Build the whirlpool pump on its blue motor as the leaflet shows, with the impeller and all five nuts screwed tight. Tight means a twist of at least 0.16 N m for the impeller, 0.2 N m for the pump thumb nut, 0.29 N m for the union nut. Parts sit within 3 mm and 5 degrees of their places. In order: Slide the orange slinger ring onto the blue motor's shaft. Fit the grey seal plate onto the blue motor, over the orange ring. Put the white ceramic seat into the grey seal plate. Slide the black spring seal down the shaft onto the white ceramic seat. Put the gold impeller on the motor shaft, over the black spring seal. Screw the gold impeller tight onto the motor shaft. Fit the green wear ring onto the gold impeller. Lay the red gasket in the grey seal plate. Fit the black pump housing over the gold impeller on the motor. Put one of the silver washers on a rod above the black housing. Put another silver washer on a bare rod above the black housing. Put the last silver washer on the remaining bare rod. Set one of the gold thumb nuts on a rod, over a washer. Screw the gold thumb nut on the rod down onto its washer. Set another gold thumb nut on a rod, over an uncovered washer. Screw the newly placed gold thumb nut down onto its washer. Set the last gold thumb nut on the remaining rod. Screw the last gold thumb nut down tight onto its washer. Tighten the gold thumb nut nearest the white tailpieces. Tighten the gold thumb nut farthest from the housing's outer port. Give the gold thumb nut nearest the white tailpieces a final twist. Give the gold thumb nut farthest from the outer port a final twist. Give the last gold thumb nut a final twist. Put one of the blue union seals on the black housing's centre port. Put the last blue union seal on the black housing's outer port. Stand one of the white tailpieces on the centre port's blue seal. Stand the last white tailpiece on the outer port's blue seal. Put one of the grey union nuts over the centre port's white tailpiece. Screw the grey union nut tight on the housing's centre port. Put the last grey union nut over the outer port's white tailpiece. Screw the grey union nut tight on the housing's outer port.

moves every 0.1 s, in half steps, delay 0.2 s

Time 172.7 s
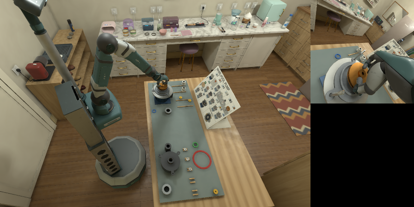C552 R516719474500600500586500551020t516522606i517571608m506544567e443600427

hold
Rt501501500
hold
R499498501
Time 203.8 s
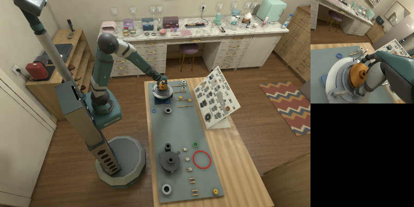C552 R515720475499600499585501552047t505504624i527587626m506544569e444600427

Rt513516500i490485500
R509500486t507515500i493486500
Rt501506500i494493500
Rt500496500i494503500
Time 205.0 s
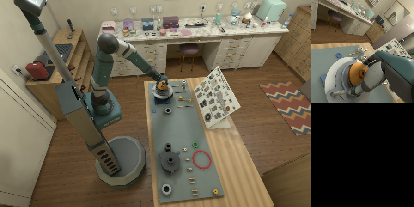C552 R516720474499600499586501551057t517498625i514595626m506544570e444600427

Rt498499500i502502500
R500490500
R500476500i500501500
R500468500
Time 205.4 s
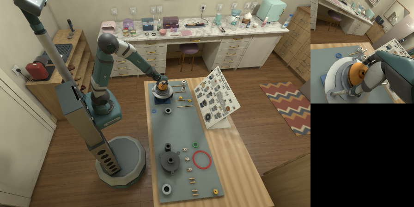C552 R515720474499600499586501551058t516497625i515597626m506543574e444600427

R500466500
R500474500
R500488500
hold
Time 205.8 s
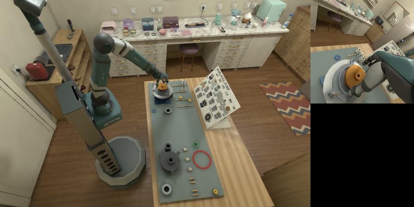C552 R515713474499600499586501551059t516497625i515597626m506543574e440598425

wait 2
Ri500501500
Rt499497500i500503500
Rt499494499i500506499
Rt500493498i501507498
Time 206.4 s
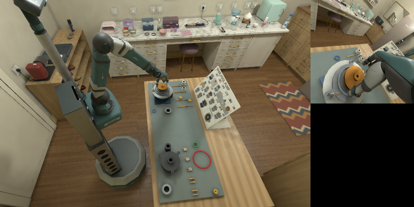C552 R515712474499600499586501551059t516496625i515598626m506543574e439598424

Rt500494499
Ri500503499
hold
hold
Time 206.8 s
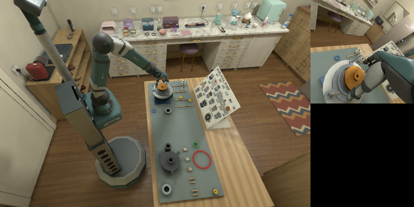C552 R515712474499600499586501551069t515489623i516603625m506543574e439598424

hold
R503476495t500504501i500498501
R508454485500504500500t500516501i500489502
R521466454500512500500t500516500i500489502
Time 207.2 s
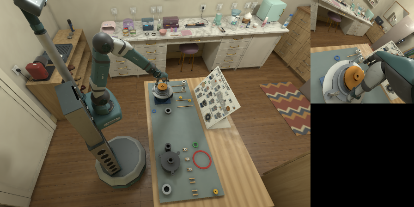C552 R515712474499600499586501551072t515488623i515606624m506543574e439598424

R539494423500520500500t500513496i500487497
R548518409500524500500t500510491i500490493
R547532405500526500500t501511484i500488486
R545538403500526500500t501509491i500492493
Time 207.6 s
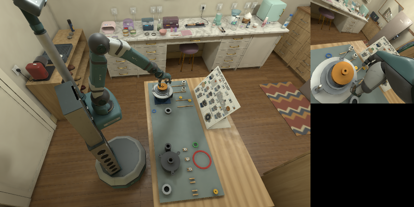C552 R521707463499600500591501542046t515506622i515590624m506543574e436597420

R547540402499524499500t499503500m500500499
R550540402499524499500t500501496i501497493m500501500
R548540401499524499500t499501498i500499499
R547540402499522499500t500504497i500497500m500500498
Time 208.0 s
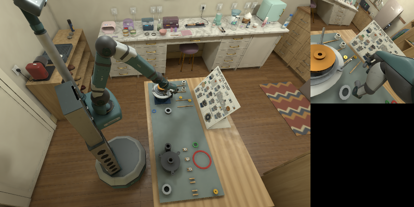C552 R531715444499600500597501524032t516515613i515580615m506543574e443599418

R547540402499522499500t499498501i499501500m500499500
R548542401499522499500t500501501i500497497m500500499
R547542399499522499500t500503500i501495496m500500497
R545540401499520499500t501500496i501500496m500500501
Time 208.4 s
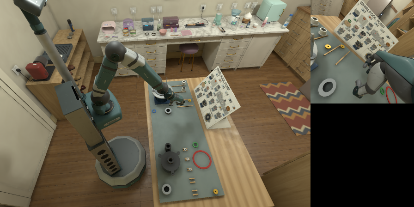C552 R541724424499600500600501507029t515516610i515578612m506543573e455603414

R545540403499520499500t500499499i500502500m500500501
R547540402499518499500t500498498i499504499m500500503
R547540402499518499500t500499499i500502499
R544540402499518499500
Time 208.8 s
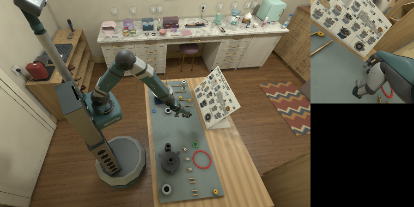C552 R551732404499600501600501492029t516517608i516577609m506543573e466610408

R542540403499516499500
R544540405499516499500
R545542406499514499500
R542540409499514499500
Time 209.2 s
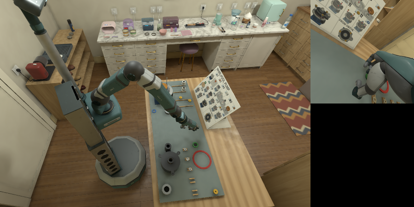C552 R561741384499600500598501479030t516516607i516578607m506543574e476619399

R538536416499512499500
R529526434499510499500
R520518456
R510508478499502499500
